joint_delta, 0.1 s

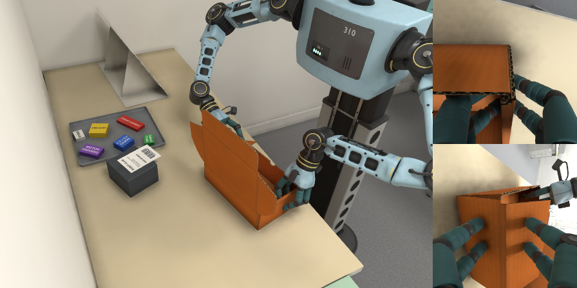R joints 28 66 -68 104 133 -43 -102, 352 -126 81, -1 88 -48, 0 48 88, 51, tips 19 -34 131, 19 33 131, -19 33 131, -19 -33 131. L joints 38 47 -84 125 22 -81 -8, 352 125 38, 34 0 -94, 0 100 0, 3, tips 18 12 130, 19 -8 130, -19 -8 130, -19 12 131. Torso joints 753. Base. Camera 966 541 858, -48 -59 -65, -79 61 3

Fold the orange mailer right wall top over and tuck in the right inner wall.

R589513430573301547720499t499501500i500500500m500500500r500500500 L500500501499502501499497t500485493i500521487m500523487r500475487 B500500500
